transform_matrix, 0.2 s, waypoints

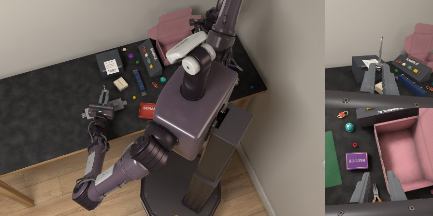R 271 -475 167, 32 22 -92, 69 -72 6, 29. L 482 -16 142, 42 -91 4, -91 -42 0, 11. Base. Camera -127 502 1521, 22 -39 -90, -85 -53 2
right matrix: 0.648 0.692 0.317 0.271 0.657 -0.719 0.225 -0.475 0.384 0.063 -0.921 0.167; gripper: 0.029
left matrix: -0.016 -0.907 0.421 0.482 0.039 -0.422 -0.906 -0.016 0.999 0.002 0.042 0.142; gripper: 0.011
base: 0.000 0.000 0.000

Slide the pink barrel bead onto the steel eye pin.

right matrix: 0.648 0.691 0.320 0.265 0.675 -0.716 0.180 -0.505 0.354 0.099 -0.930 0.173; gripper: 0.028
left matrix: -0.017 -0.907 0.422 0.482 0.039 -0.422 -0.906 -0.015 0.999 0.001 0.043 0.143; gripper: 0.000
